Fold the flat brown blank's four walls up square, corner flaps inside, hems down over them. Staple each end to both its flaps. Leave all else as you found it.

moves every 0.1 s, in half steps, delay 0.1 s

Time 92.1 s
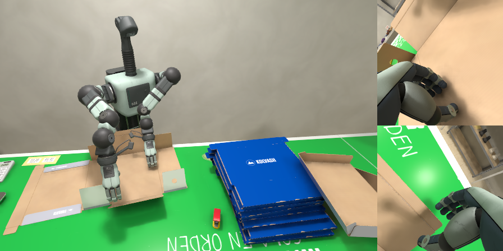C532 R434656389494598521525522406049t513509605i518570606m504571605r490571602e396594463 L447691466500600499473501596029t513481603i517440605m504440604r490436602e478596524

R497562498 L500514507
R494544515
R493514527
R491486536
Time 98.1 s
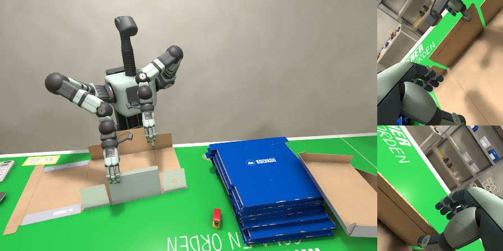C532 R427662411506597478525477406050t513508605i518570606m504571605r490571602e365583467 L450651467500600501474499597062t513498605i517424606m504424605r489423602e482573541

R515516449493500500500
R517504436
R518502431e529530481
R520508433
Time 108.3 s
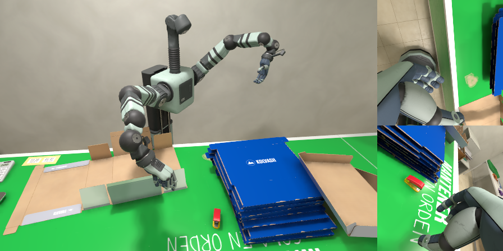C532 R486645385499600500596501471030t512510605i513569605m505537562r492534556e439594459 L600607546435526428483403480055t513494605i517427606m504426605r489426602e565573611

B536525538
B527518528
B516511518
hold
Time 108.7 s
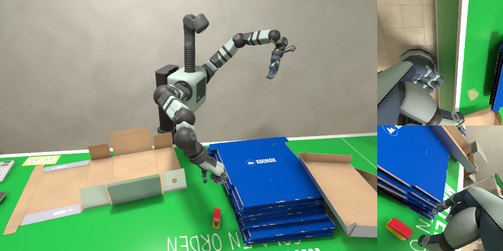C532 R523644389499600500598501481030t512510605i513569605m505537562r492534556e472594458 L620606561443526422485403479055t513494605i517427606m504426605r489426602e580572624

hold
hold
hold
hold
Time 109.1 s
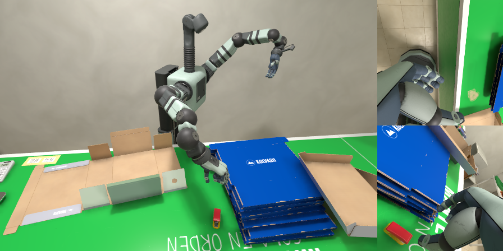C532 R522645388500600500598500481030t512510605i513569605m505537562r492534556e476594458 L618605561444527422484404478055t513494605i517427606m504426605r489426602e581572625

hold
hold
R495496504
hold
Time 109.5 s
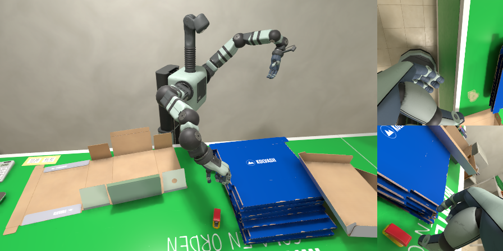C532 R524645389499600500598501481030t512510605i513569605m505537562r492534556e476594458 L620606561444526422485403478055t513494605i517427606m504426605r489426602e581572625

hold
R498526492
R501552479498498501500
R499564474496498500500
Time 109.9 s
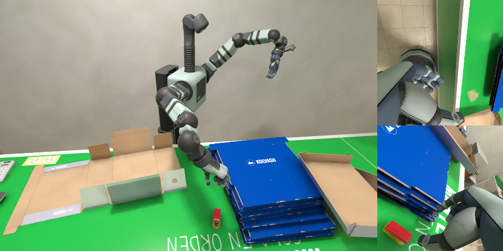C532 R523649387499600500598501482030t512510605i513569605m505537562r492534556e477595457 L619606561444526422485404479055t513494605i517427606m504426605r489426602e581572625

R499562474496498500500
R497560475497498499500
R497554479497498499500
R498532490497498499500
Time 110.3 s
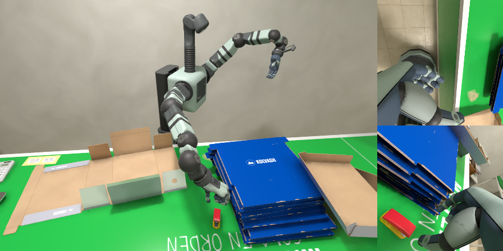C532 R523663380499600498599500483030t512510605i513569605m505537562r492534556e481606453 L620606561444526422485404478055t513494605i517427606m504426605r489426602e581572625

R497510499
hold
hold
R499516507
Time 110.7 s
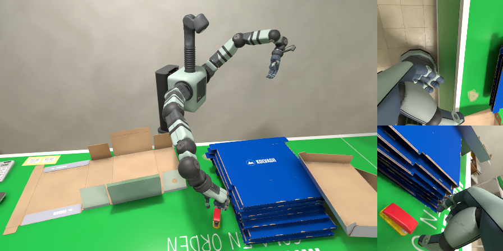C532 R523666379500600497599500484030t512510605i513569605m505537562r492534556e482610452 L620606561444526422485404478055t513494605i517427606m504426605r489426602e581572625

R501538506498502501500
R501548506
R501546506500502500500
R499544507
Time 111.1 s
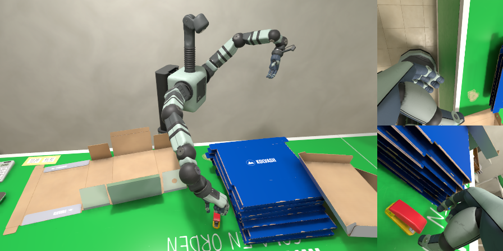C532 R524674379499600496599500483030t512510605i513569605m505537562r492534556e481613452 L620606561444526422485404478055t513494605i517427606m504426605r489426602e581572625

R498538505
R498522505
hold
R498498505
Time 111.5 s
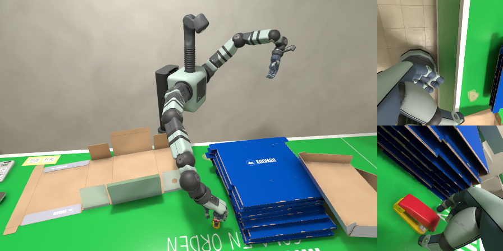C532 R524682380499600497598500483030t512510605i513569605m505537562r492534556e481617451 L620606561444526422485404478055t513494605i517427606m504426605r489426602e581572625

Rt500503500i500498500
Rt500506500i500495500
Rt500506500
Rt500505500i500495500
Rt500504500i500495500
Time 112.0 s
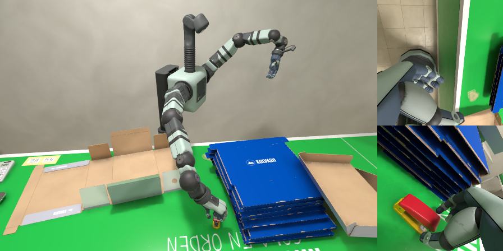C532 R524682380499600497598500483023t513515605i513564605m505537562r492534556e481617451 L620606561444526422485404478055t513494605i517427606m504426605r489426602e581572625

Rt500504500i500495500
Rt500504500i500495500
Rt500505500i500495500
Rt500505500i500495500
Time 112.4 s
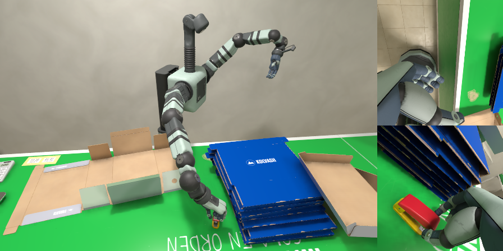C532 R524682380499600497598500483015t513520605i513558605m505536562r492534556e481617451 L620606561444526422485404478055t513494605i517427606m504426605r489426602e581572625

Rt500505500i500495500
Rt500505499i500494499
Rt501515495i502485495m500500498r500500498
Rt502524491i504477491m500500497
Rt502525490i504476490r500500497
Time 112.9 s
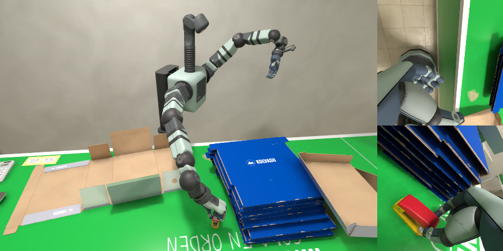C532 R524681380499600497598500483011t513522605i512556606m505537562r492534555e481617451 L620606561444526422485404478055t513494605i517427606m504426605r489426602e581572625

Rt502526490i504475490m500500497
Rt503525491i501475489r500500498
Rt508523491i496475488m500500497r500500498
Rt511524491i500475489r500500498
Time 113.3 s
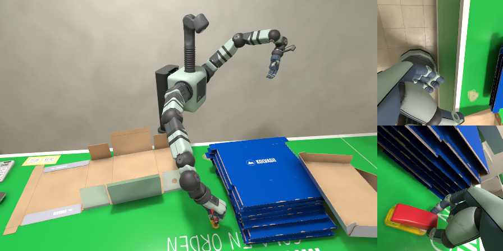C532 R524681380499600497598500483008t507525604i517555606m505537558r492534552e481617451 L620606561444526422485404478055t513494605i517427606m504426605r489426602e581572625

hold
Rt506526490i503476490m500500498r500500498
R500486504
R500460504
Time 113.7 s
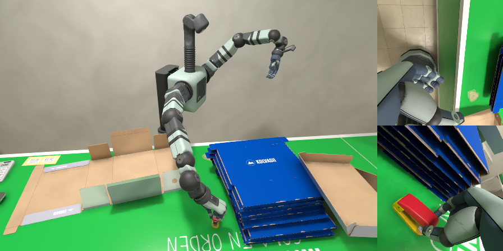C532 R524681380499600497598500483010t515523605i514554605m506537556r492534550e481617451 L620606561444526422485404478055t513494605i517427606m504426605r489426602e581572625

R499432507t502526490m500501498r500501498
R500412513
R500402520
R499400522
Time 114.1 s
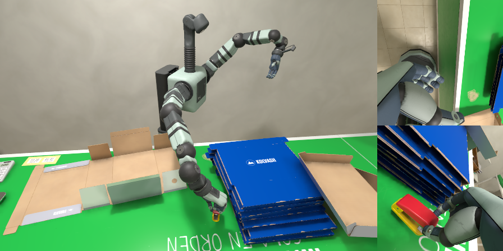C532 R524666381499600496598500483011t515523604i515555605m506538553r492535548e479606453 L620606561444526422485404478055t513494605i517427606m504426605r489426602e581572625

R499402521r500501499
R498404519e513458514
R500420518
R499456512
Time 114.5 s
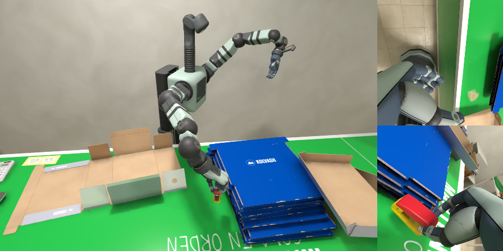C532 R523648384499600496598500482011t514523604i515555605m506538553r492536547e479597456 L620606561444526422485404478055t513494605i517427606m504426605r489426602e581572625

hold
hold
hold
hold
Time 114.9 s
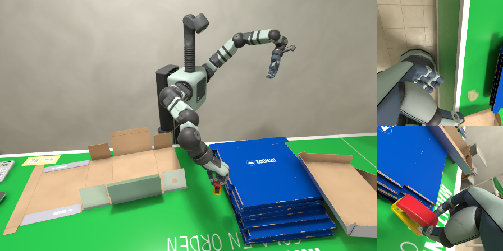C532 R523643385499600497598500483011t514523604i515555605m506538553r492536547e480595457 L620606561444526422485404478055t513494605i517427606m504426605r489426602e581572625

R519490544509506496500 L481518478504502505500t500502500i500499500m500499500r500499500e509510496
R540484585517514494500 L461536450508506507500e519520493
R547480599521516497500 L455542442e526530503
R544480599521514497500 L455542442e533542513
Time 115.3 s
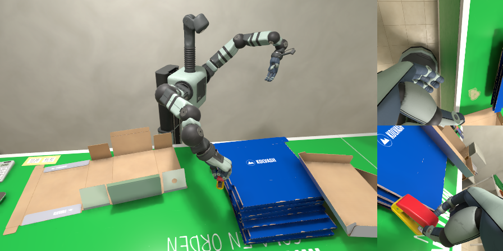C532 R528641393501600503597499478011t514523604i515555605m506538553r492536547e474591459 L615610555441527424487404476057t513496605i517426606m504426605r489425602e583574625

R546484598520514500500e469504504 L456544444496496497500e538554524
R548484597518514500500e481520493 L459538446493492494500
R545482596518512500500e489522492 L474520468
R543482597517510503500e498518492 L490506494496498497500
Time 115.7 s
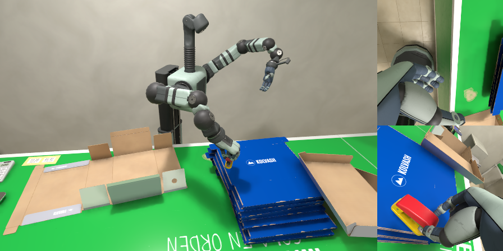C532 R539638415503599517594503467011t514523604i515555605m506538553r492536547e466592460 L606619542443527422486404478058t513496605i517426606m504426605r489425602e591585630

R544482599515510504500e509512491
R546484598513510505500e515502495 L497498504500500500500
R548484597509510505500e521488501
R548482597509510505500
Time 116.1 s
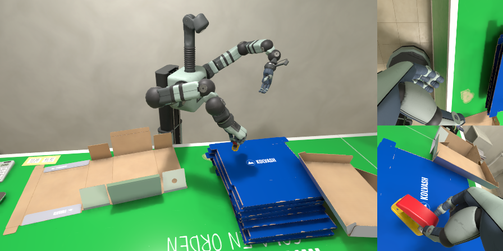C532 R549634436502596527591509460011t514523604i515555605m506538553r492536547e466595459 L604620540444526421485404479058t513496605i517426606m504426605r489425602e591586631

R547482599507510506500 L500500504
R547482599504510505500
R547482599504510503500
R546480598504510503500
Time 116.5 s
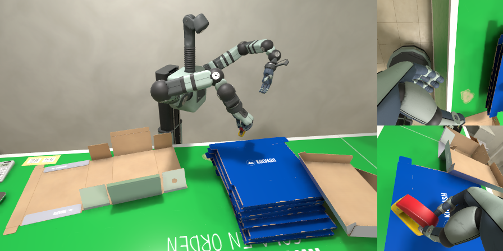C532 R559631457500595531587515454011t514523604i515555605m506538553r492536547e472588461 L605620540444526421485404478058t513496605i517426606m504426605r489425602e591586631

R544482599501508502500
R545482600498508501500
R545482600497508499500
R545482600496508497500
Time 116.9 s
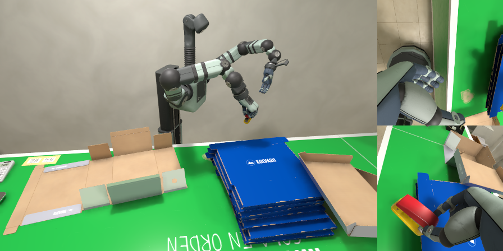C532 R570627478501595531584517448011t514523604i515555605m506538553r492536547e482578467 L605620540444526421485404478058t513496605i517426606m504426605r489425602e591586631

R544482599496506495500e563464543
R545482600497506493500
R544482599496506491500
R542482598495504489500
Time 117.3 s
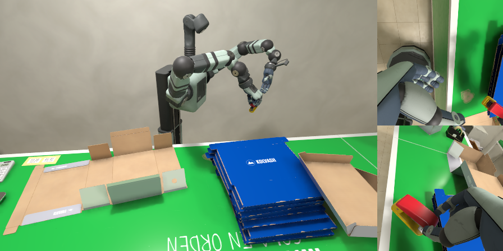C532 R580624500505596527581512443011t514523604i515555605m506538553r492536547e495569477 L605620541444526421485404479058t513496605i517426606m504426605r489425602e591586631

R542482599496502486500 L496498502
R539484592496502486500
R522490556498502490500
hold
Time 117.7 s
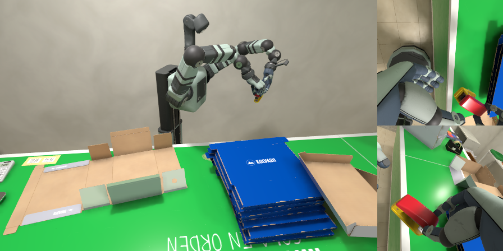C532 R591620521514596523580503440011t514523604i515555605m506538553r492536547e506562492 L605620541444526421485404479058t513496605i517426606m504426605r489425602e591586631

R496498497
hold
hold
hold
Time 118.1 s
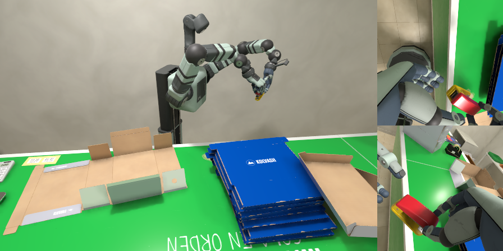C532 R592620523516596523580501440011t514523604i515555605m506538553r492536547e507562494 L605620540444526421485404478058t513496605i517426606m504426605r489425602e591586631

R497500499 L496500502
R496500497 L496498500
L495498498
hold
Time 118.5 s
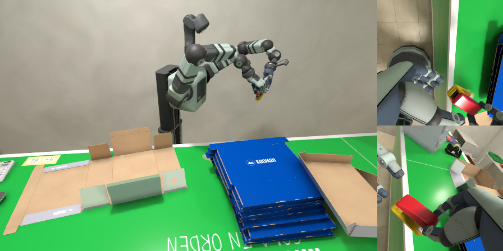C532 R592620523516596523580501440011t514523604i515555605m506538553r492536547e507562493 L605620541444526421485403479058t513496605i517426606m504426605r489425602e591586631

hold
hold
B499500498
B497498490
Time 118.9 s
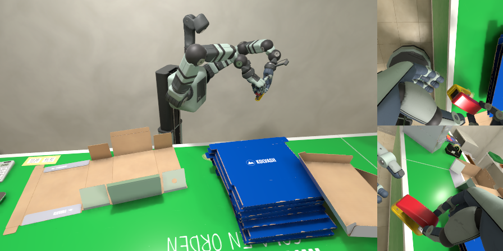C532 R592620522516596523580501440011t514523604i515555605m506538553r492536547e507562493 L605620540444526421485403479058t513496605i517426606m504426605r489425602e591586631

B494495477
B490492464
R490498494 B487490453
B484488444
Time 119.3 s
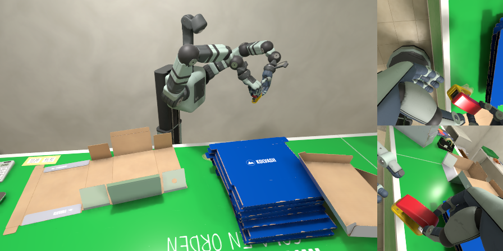C532 R583620514518596521575501434011t514523604i515555605m506538553r492536547e497562492 L597620531438526426483403480058t513496605i517426606m504426605r489425602e591586624

B482487436
Rt504526490 B480486430
B479486427
B479486426
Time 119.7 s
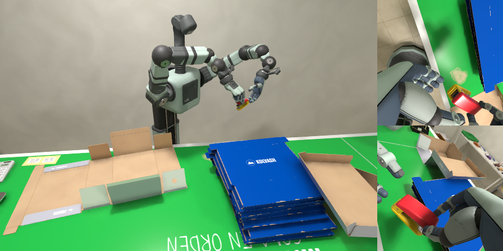C532 R553620493522596517558501418011t515523605i515555605m506538553r492536547e463562491 L571620506422526443479404484058t513496605i517426606m504426605r489425602e586586596

B479485426
B480486431
B482487437
B485489443
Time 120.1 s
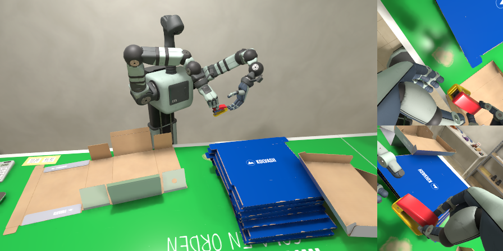C532 R525620481525596512541501409011t515523605i515555605m506538553r492536547e440562495 L545620490413526459476404488058t513496605i517426606m504426605r489425602e579586578

B487490453
B490493464
B494495477
B497498489
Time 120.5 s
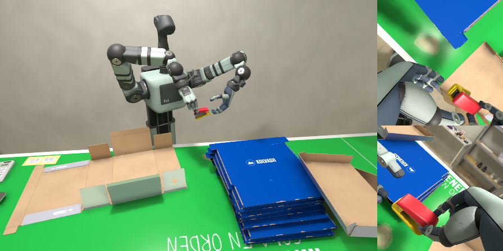C532 R505620476527596509528501404011t515523605i515555605m506538553r492536547e421562502 L526620482408527470475404492058t513496605i517426606m504426605r489425602e571586564

B499498493
B499495486
B498490473
B496486460
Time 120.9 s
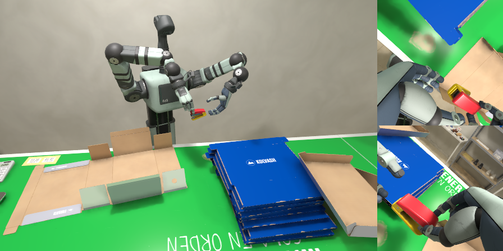C532 R501620474526596508525501403011t515523605i515555605m506538553r492536547e416562504 L522620480407526474475403493058t513496605i517426606m504426605r489425602e568586559

B495483448
B493480439
B493477433
B492475429
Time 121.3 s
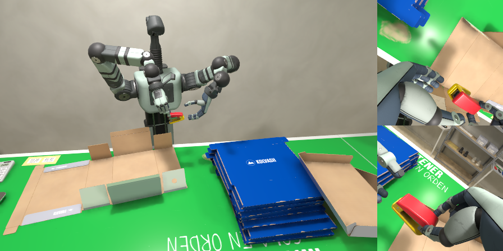C532 R472620467528596503508501400011t515523605i515555605m506538553r492536547e397562510 L494620469404526490474404497058t513496605i517426606m504426605r489425602e556586542

B492475426
B492476426
B492477429
R500498504 B493478433
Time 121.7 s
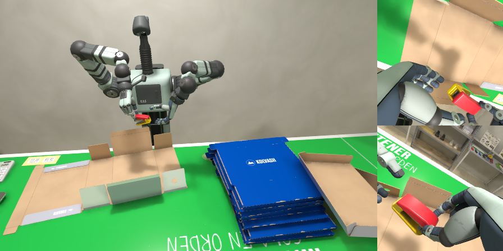C532 R434620466528596497485501401011t515523605i515555605m506538553r492536547e371562524 L456620463404526512474404503058t513496605i517426606m504426605r489425602e533586520

Rt502525490 B494480440
B495483449
B496486460
B497490472
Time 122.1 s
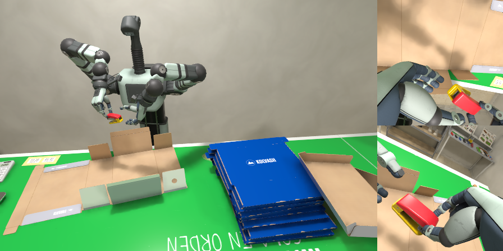C532 R405620471527596492468501405010t515523604i515555605m506538553r492536547e352562540 L426620464408527528475404508058t513496605i517426606m504426605r489425602e510586506

B498495484
hold
hold
hold
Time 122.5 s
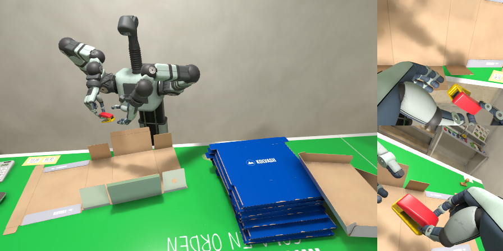C532 R399620473527596491465501406010t515523604i515555605m506538553r492536547e347562546 L420620465409526532475404509058t513496605i517426606m504426605r489425602e503586503

hold
hold
hold
hold
